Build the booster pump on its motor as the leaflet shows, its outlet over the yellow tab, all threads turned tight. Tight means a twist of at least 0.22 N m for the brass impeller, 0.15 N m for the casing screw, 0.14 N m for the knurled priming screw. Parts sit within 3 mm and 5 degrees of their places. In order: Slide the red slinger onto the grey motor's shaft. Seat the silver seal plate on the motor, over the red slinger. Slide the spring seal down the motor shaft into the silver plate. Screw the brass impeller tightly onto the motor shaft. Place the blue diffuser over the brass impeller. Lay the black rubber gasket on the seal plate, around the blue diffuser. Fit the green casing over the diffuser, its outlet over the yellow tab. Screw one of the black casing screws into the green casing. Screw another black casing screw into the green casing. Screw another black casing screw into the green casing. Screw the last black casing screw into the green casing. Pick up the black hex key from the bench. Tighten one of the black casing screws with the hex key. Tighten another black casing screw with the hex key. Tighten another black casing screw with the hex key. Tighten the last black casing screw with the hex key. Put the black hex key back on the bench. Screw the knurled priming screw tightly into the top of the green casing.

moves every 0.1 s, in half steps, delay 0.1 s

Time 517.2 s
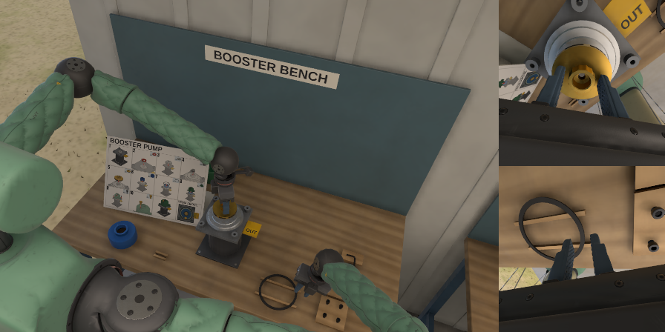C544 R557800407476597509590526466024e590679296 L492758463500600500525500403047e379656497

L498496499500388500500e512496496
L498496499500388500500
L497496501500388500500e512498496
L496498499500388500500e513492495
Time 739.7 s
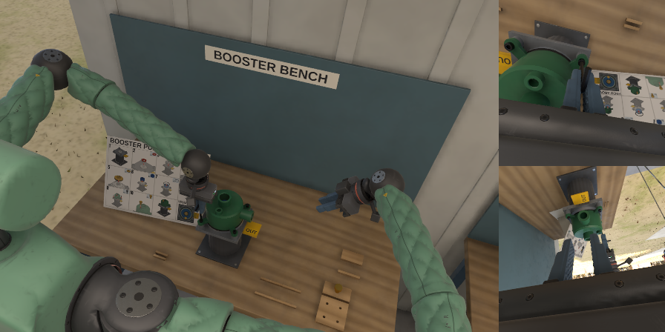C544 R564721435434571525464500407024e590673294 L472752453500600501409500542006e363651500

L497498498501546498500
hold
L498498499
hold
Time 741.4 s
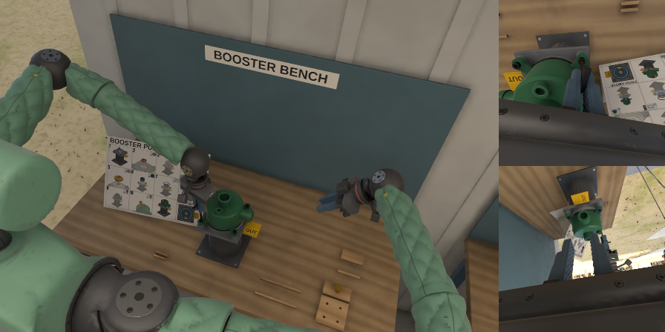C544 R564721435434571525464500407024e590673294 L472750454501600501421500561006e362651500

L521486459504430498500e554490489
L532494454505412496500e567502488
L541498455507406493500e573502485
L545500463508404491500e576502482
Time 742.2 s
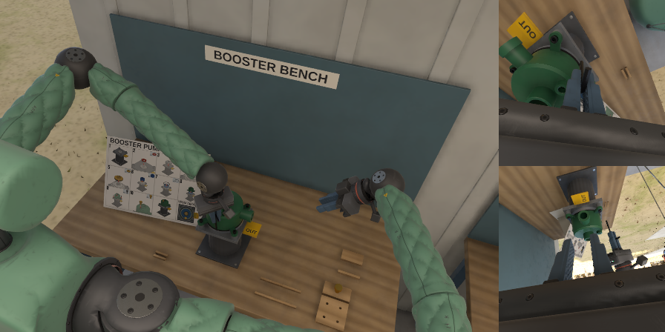C544 R564721435434571525464500407024e590673295 L487748440502599511412507454006e384646494

L555498501504404483500e557518481
L543498505505424486500
L528498505503446488500
L512498503502472494500
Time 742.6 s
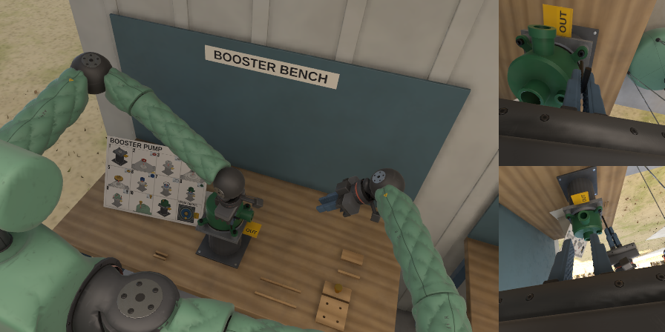C544 R564721435434571525464500407024e590673295 L499748440503598517461517409006e395648491

hold
L498496499501498498500
hold
hold
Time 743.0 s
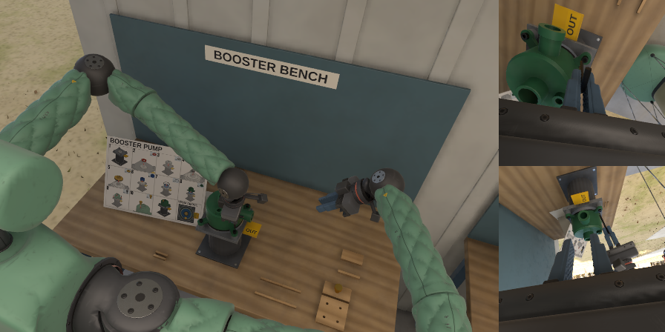C544 R564721435434571525464500407024e590673294 L501748441504598518473519405006e396649490

hold
hold
hold
L494496501
hold
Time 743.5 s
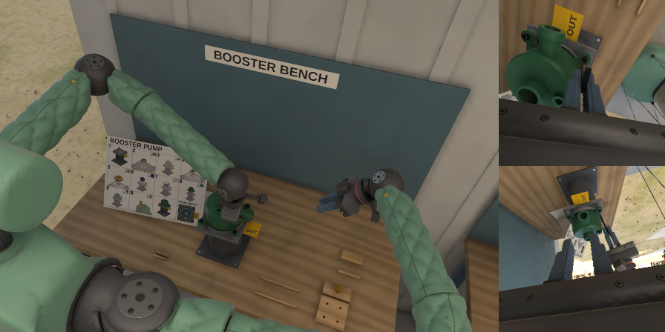C544 R564721435434571525464500407024e590673294 L501748441504598519473519406006e397648490

hold
hold
L498506496499500502500
L498512496
L497514498
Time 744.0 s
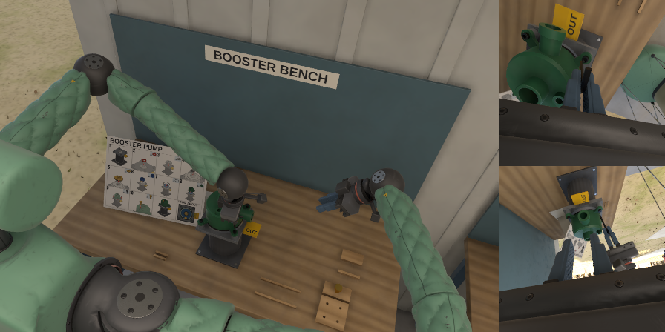C544 R564721435434571525464500407024e590673294 L501749441503598518473519406006e396649490

L498510499502498501500
L498508499
L497504498500500500500
L496502495
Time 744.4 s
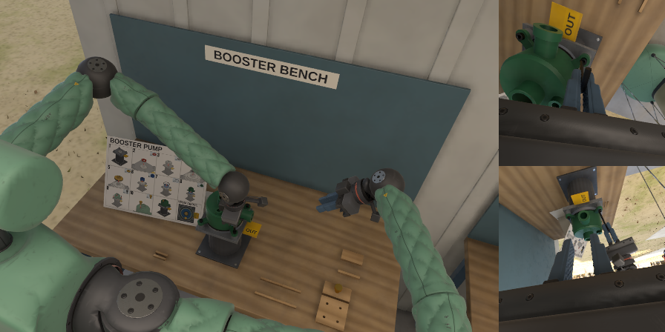C544 R564721435434571525464500407024e590673294 L501752441502598519474519405006e398651490

L496502492
L494502491
L493500493
hold
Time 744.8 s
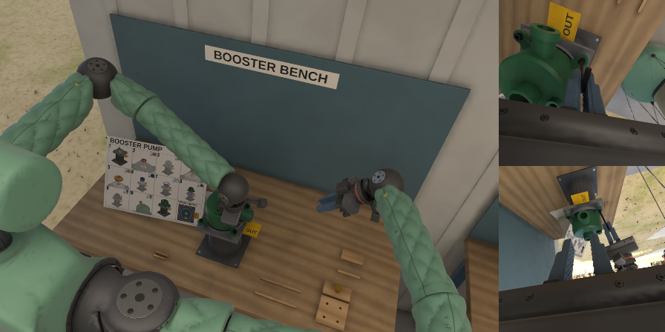C544 R564721435434571525464500407024e590673295 L501752440503598519473519406006e398651490

L495498494
L495496497488500504500
L498496503478500507500e488534511
L500496507472496510500
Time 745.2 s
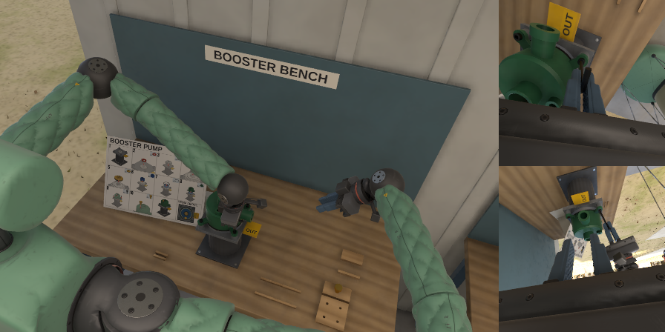C544 R564721435434571525464500407024e590673294 L501752440503598517473517405006e397652490

L499498509473490508500
L499498504483482503500
L497500501493480500500
L497498498497498501500e509508497
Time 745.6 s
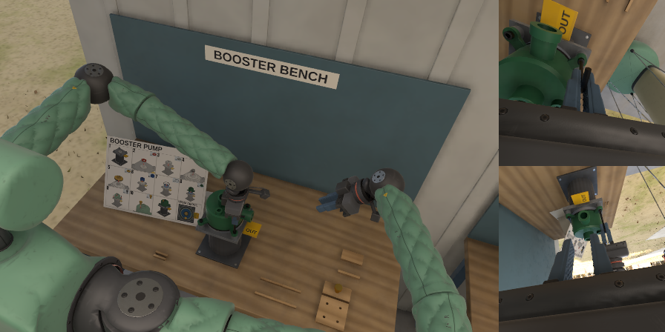C544 R564721435434571525464500407024e590673294 L501752443498600501480500402006e393658493

L497498498499520502500
L497498498499532502500
L496498499500540500500
L496500499498552499500
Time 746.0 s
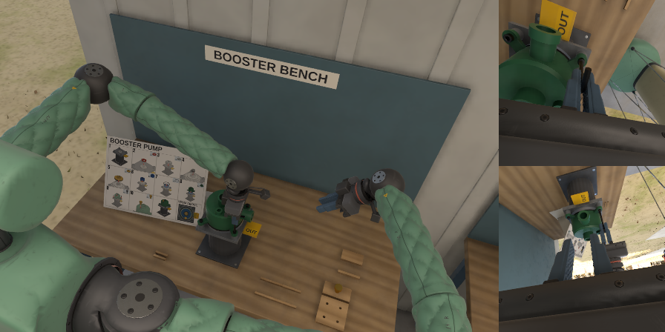C544 R564721435434571525464500407024e590673294 L501752443497600501471500404006e393658493

L497500498500566500500e508514498
L497500498500572500500
L495498497500574500500e509508497
L495498497500572500500
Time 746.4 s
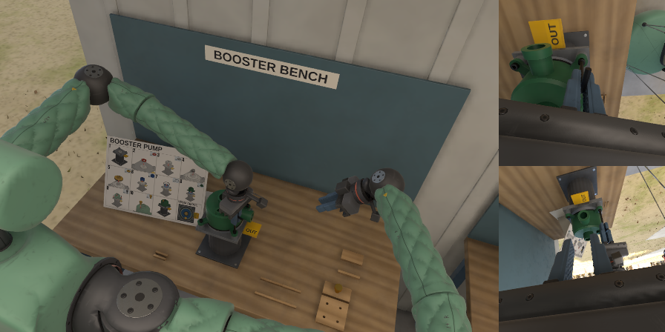C544 R564721435434571525464500407024e590673294 L501752443498600501433500426006e393659493

L495498497500574500500
L497498498499572502500e508512498
L497498498499568502500
L497498498500544500500
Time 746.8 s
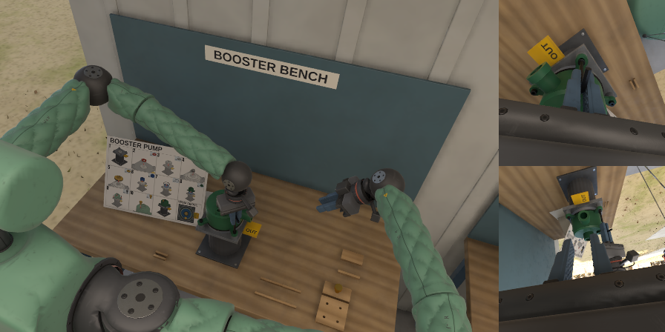C544 R564721435434571525464500407024e590673294 L501752442499600502405499469006e392659494

L497498498501518498500
hold
hold
L497496498500484500500
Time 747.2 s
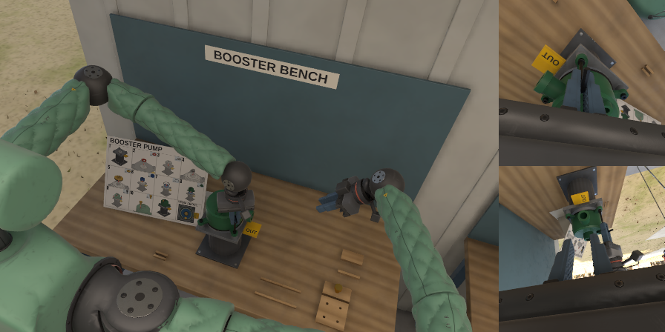C544 R564721435434571525464500407024e590673294 L501752442499600502401499487006e392660494

L498496499500470500500e509504497
L498494499500476500500
L497490498
L496478499
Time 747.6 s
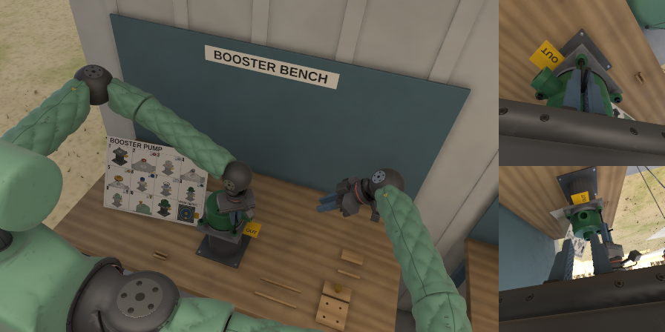C544 R564721435434571525464500407024e590673294 L501752442499600502403499474006e392659493

L496462499
L497440501
L498424499e501468496
L502420501497504493500e491470499
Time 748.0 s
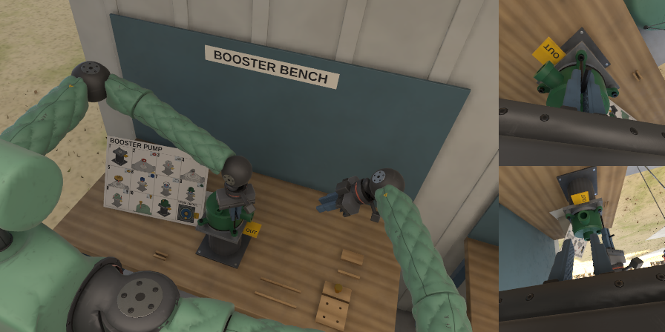C544 R564721435434571525464500407024e590673294 L501745443499600502404499473006e391655494

L506424502495510487500e481480504
L512446508493520478500
R494496501 L517470514492528470500
R481498506 L519484518492530463500
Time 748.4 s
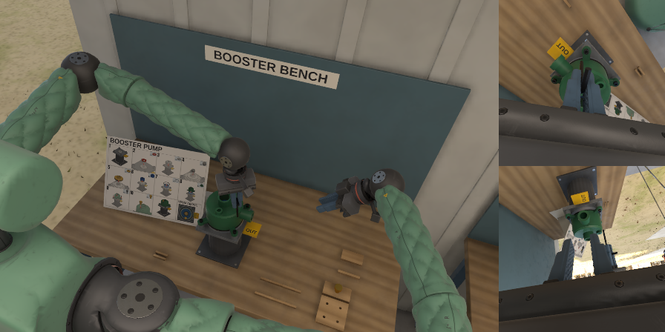C544 R564721435434571525464500407024e590673294 L503731443508600499402507481006e385650495

R462502513 L520490516493530461500
R436506522 L521490515494530459500
R416508530 L523492516497530459500
R407508536 L520492516499528458500e455564513
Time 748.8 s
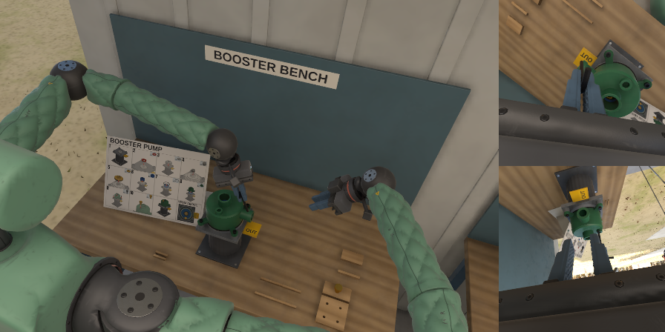C544 R557722438434571525464500407024e591674297 L507729447532594489406533501006e373661499

R404508538 L521492515502528458500e462562510
R406508535 L521492515502526458500
R408510531 L520496516504524459500
R429504526e506506555 L517490514505520465500
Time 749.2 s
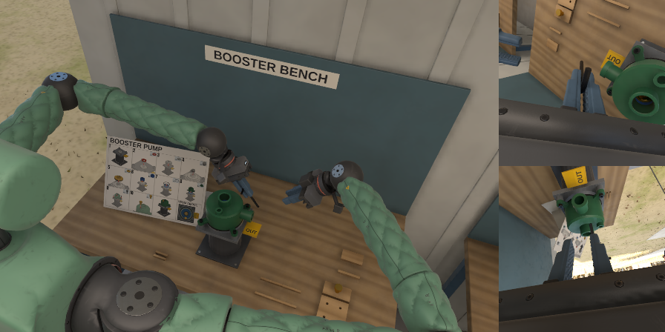C544 R537724445434571525464500407024e592675307 L512728451555581481421559520006e362673502

R449504518e504500547 L510494510505516472500
R474500506 L505494503502508482500
R490496500
hold
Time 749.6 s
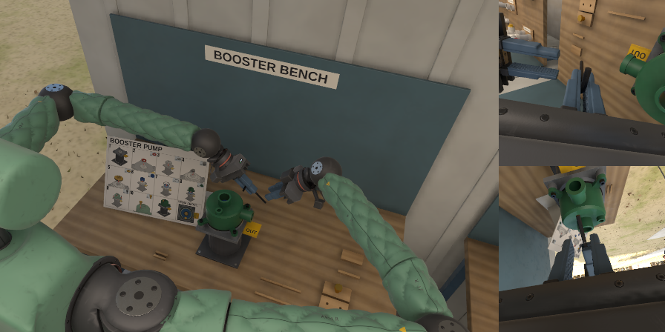C544 R526726450434571525464500407024e593675313 L516727454568569476438572530006e357682502

hold
R489506502
R480516508
R470526511
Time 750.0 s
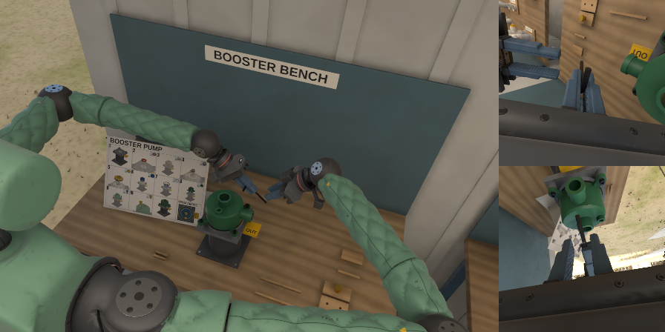C544 R526726450434571526464500407024e593676314 L516727453569569476438573530006e356683502

R468528512
R473522508
R483512503
hold
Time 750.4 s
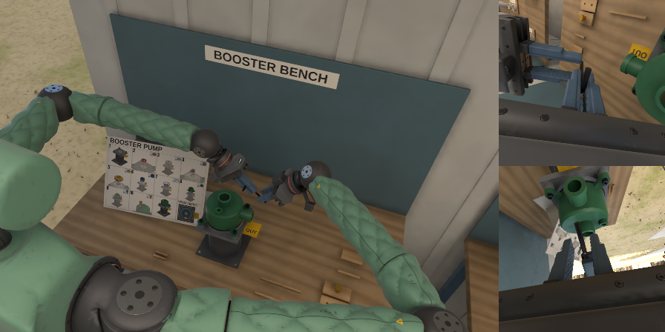C544 R520732453434571525464500407024e593677318 L515727454569569476438573530006e356683502

R494498498
R496498499500500500476
hold
hold
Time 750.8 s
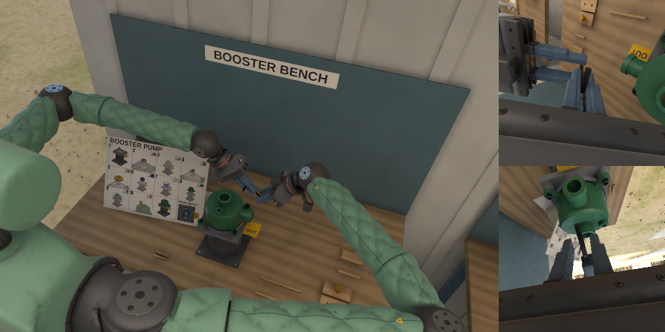C544 R520733453434571525464500407024e593678319 L516727453569569476438572530006e356682502

R498496499
hold
hold
L497498498500500500518
hold
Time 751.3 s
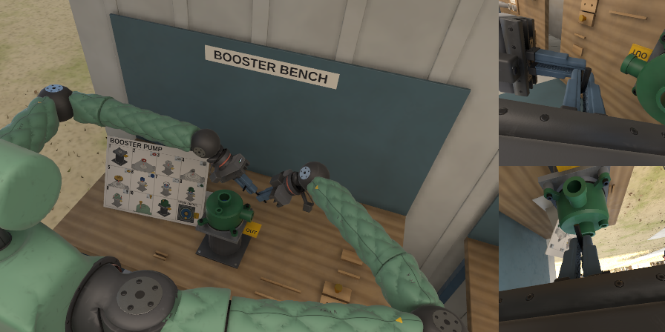C544 R520733453434571525465500406006e593678319 L516727454569569476438573530006e356683502

hold
L497496498
hold
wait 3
L484484501
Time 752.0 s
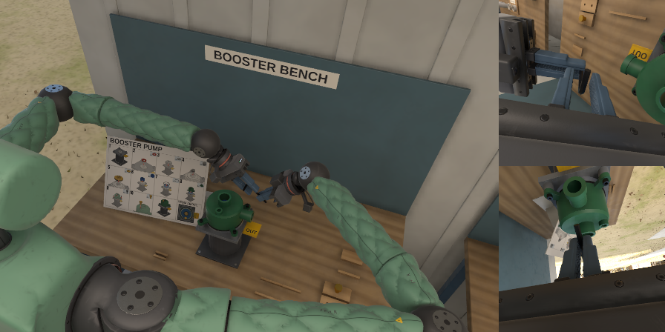C544 R520733453434571525464500407006e593678319 L516727453569569476438572529024e356683502

L468470507
L443456519
L420452528e427482503
L403460535e407486502
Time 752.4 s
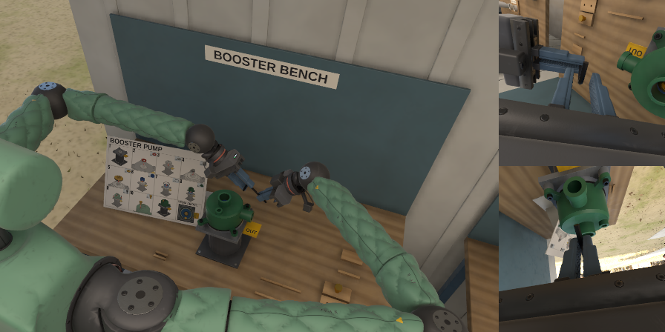C544 R520733453434571525464500407006e593678319 L510722455569569476438572529024e350680502

R499498497 L396478538e400496497
R513512495494506498500 L392490540e392510491
R533524491486512495500 L394488541e395508486
R556544485477520494500 L395490540e399508481
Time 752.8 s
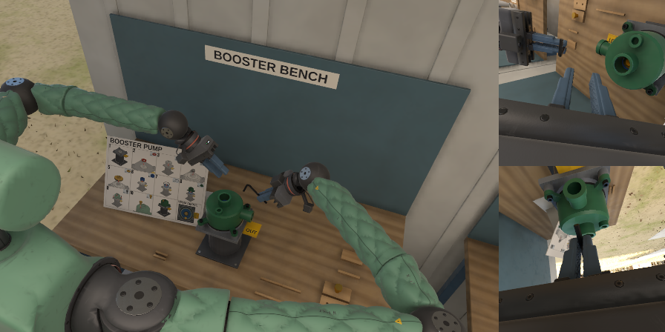C544 R521734452435571525463499407006e593678318 L489717464569569476438573529024e327678502

R574562480472528491500 L392492540e395508476
R584564480469532488500 L394486539e398506471
R588572478469534488500 L391490539e394512466
R587568480470536487500 L392490540e400510463
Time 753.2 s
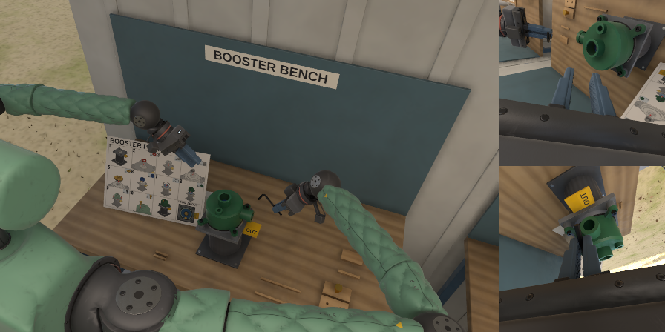C544 R535746449443579522446485417006e593678315 L467715472569569476438573530024e303678496

R588570478471538485500 L391488542e400508458
R587568480473538486500 L394488541e407510455
R589570476473538486500 L398490539e412506454
R588568478476538486500 L419492529e437502464
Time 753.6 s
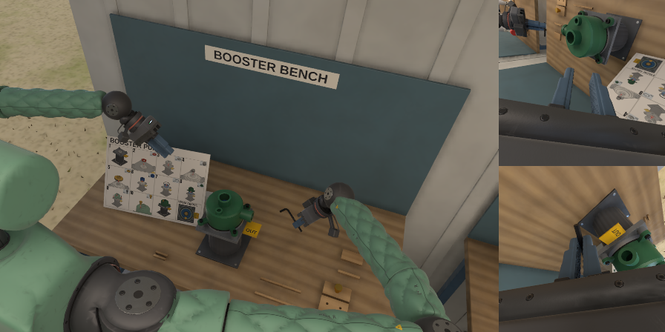C544 R554761445456588518425475439006e593679313 L444713481569569476438573529024e280679486

R588570478477540484500 L440494520
R590568479480542484500 L468496512
R590570479481542482500 L488498504
R587568480484540481500
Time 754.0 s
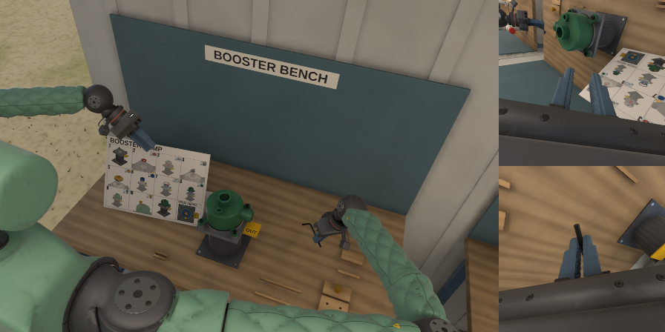C544 R574776441470595513409476468006e593680314 L431712486569569476438573529024e269679480

R590568479484542481500e502510533
R588566478485542483500
R587564480486542481500
R581566481489540480500
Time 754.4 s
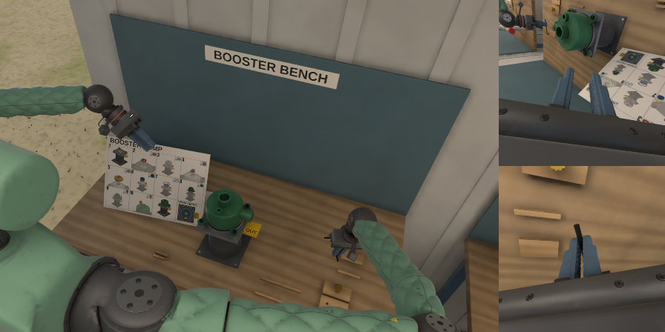C544 R592791437485599508401485499006e593682317 L432712486569569476438572529024e269679479

R573564482492538483500
R553554486495528487500
R529538493498516492500
R508518498
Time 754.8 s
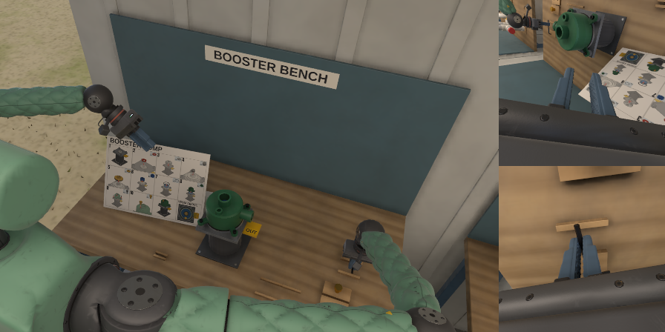C544 R608805433498600504403497526006e593686322 L432712486569569476438572529024e268679479

R498502499
hold
hold
R498504499499500497500
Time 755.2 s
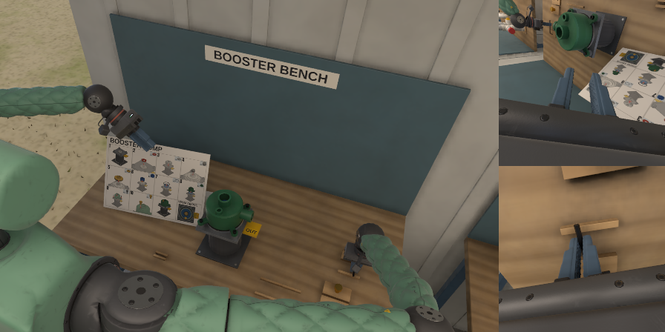C544 R609808433500600504404499528006e593687323 L431712486569569476438572529024e268679479

R500512500
R500516500
R500512500501500498518
hold
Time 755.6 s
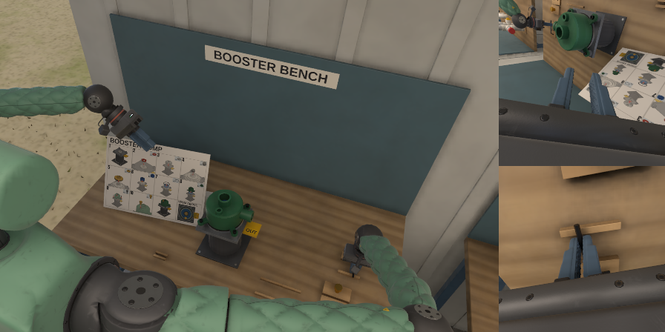C544 R610811433501600504404500528006e592688324 L432712486569569476438572529024e269679479

hold
hold
hold
hold
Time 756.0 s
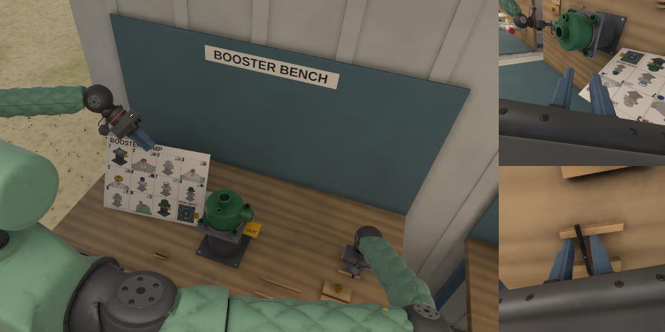C544 R610812433501600504404500528024e592688324 L432712486569569476438572529024e269679480

hold
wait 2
R497480498500498500500
R495464497500490500522e502488508
R490456490498460499500
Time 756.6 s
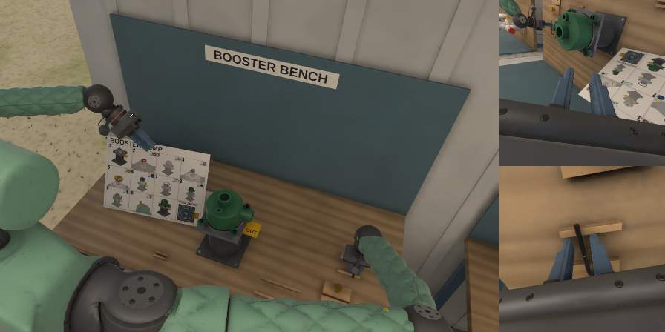C544 R610810433501600504404500527024e592688324 L432712486569569476438572529024e268679479

R481460482498426499500
R476468474498404496500
R475472473498394496500
R475478473497392498500
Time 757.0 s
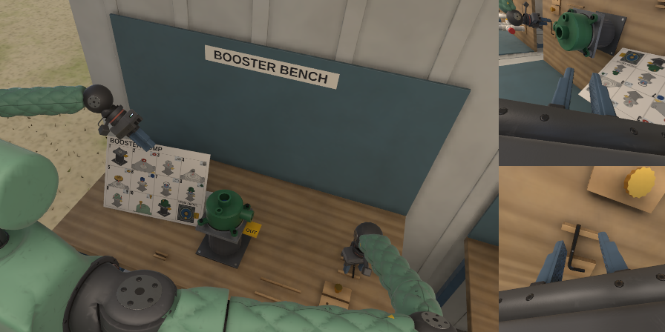C544 R606803429501600503404502474046e593684319 L431712486569569476438573529024e268678479

R474480475497388498500e501490488
R472480474497390498500e500492490
R472480474498390499500e499496487
R472482471498388499500e499494487
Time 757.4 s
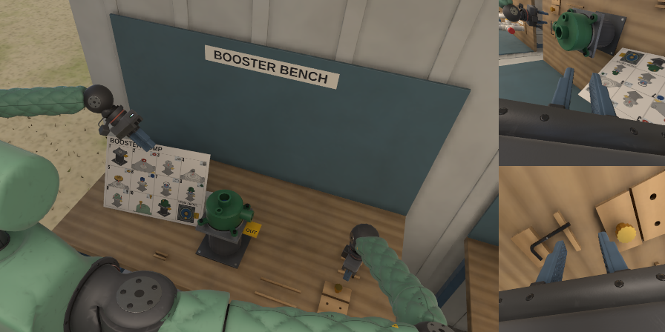C544 R601799424501600502451502413046e592682313 L432712486569569476438572529024e269679479

R474484470498390499500e500496490
R474480475498390499500
R475482473498394499500
R473484472497392501500
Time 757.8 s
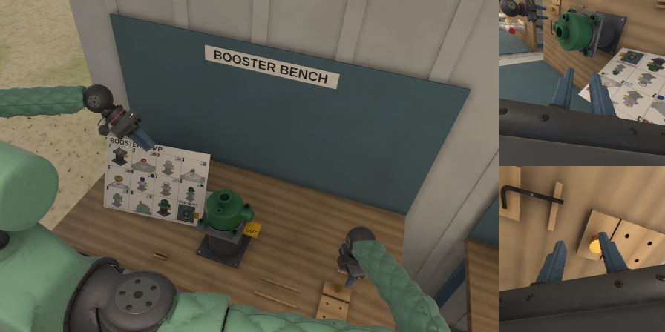C544 R596796418500600501528501404046e592680307 L431712486569569476438572529024e269679480

R474484475497396501500
R479486481498416499500
R486490485500442500500
R491494492500470500500
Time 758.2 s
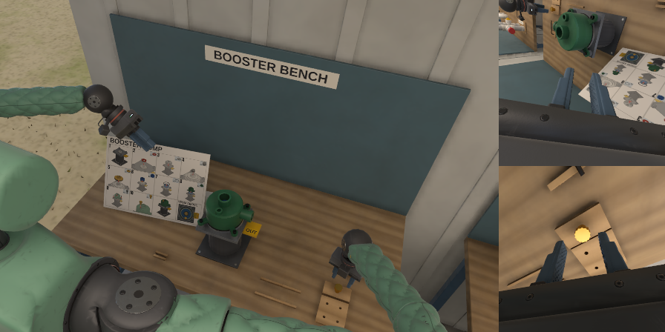C544 R592794414500600500581500442046e591680302 L431712486569569476438572529024e269679480

hold
hold
hold
R498508499
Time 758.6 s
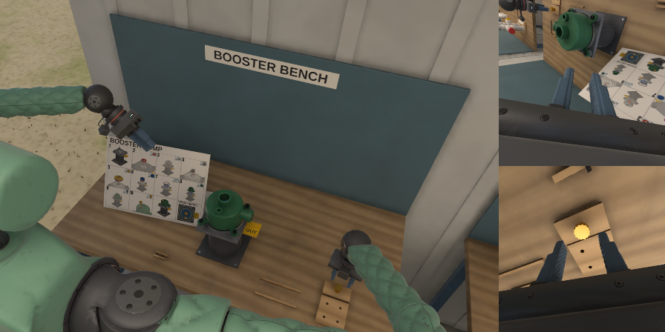C544 R591794413500600500586500449046e591679301 L432712486569569476438572529024e269679480

R498524499
R497538498e506510538
R497544501
R498536499498500499500
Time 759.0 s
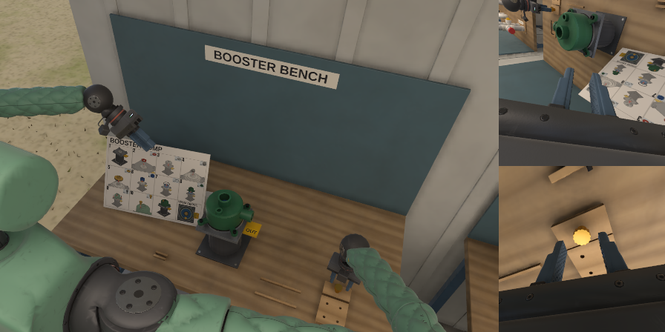C544 R591800413500600500586500449046e591680303 L431712486569569476438572529024e269679480

R497522498
R498506499
hold
hold
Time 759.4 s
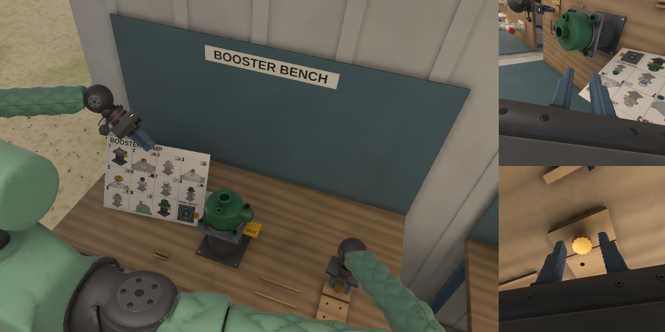C544 R591805413500600499586499449046e592682306 L432712486569569476438572529024e269679480

R497496498500500500460
R498498499500500500460
R498498499500500500460
R498496499500500500474
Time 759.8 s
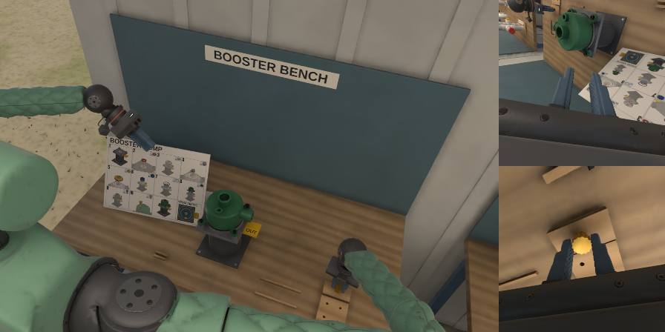C544 R591805413500600499586500449026e592682306 L431712486569569476438572529024e269679480

hold
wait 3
R496480499
R494460501
R478440507500494500500
